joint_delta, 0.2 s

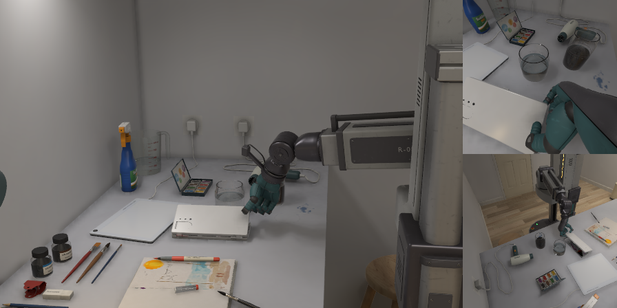R joints -76 83 22 -10 -57 93, 194 594 45, -38 46 -81, 91 2 -41, 13, tips 18 25 104, 17 70 105, 6 36 86, -8 31 78, -18 32 70. Torso joints 560. Camera -1147 377 624, 94 18 -29, 18 -98 -2

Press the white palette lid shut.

R513485508506507481499t500500500i500500500m500500500r500500500l500500500
